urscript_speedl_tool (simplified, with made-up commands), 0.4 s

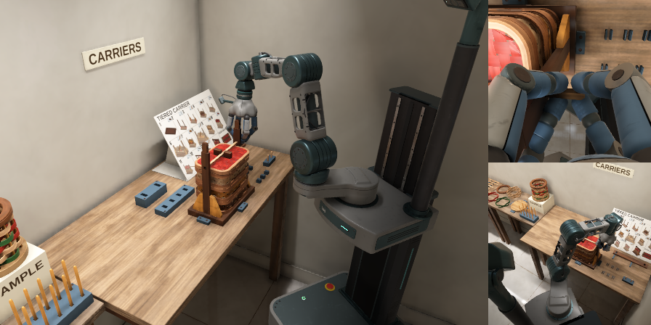R 0 628 1324, -6 99 -11, 95 9 30, 13, tips 0 -15 157, 16 0 156, 0 16 157, -16 0 157. Base. Camera 1646, 1 49 87, 100 -2 0

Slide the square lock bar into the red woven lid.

speedl(in_tool([0.014, 0.014, 0.000, 0.06, -0.07, 0.00]), a=5)
rq_move(194)
set_thumb([0.000, -0.036, 0.003])
set_index([0.036, 0.000, 0.004])
set_middle([0.000, 0.034, 0.004])
set_ring([-0.036, 0.000, 0.001])
set_base([0.000, 0.000, 0.000])
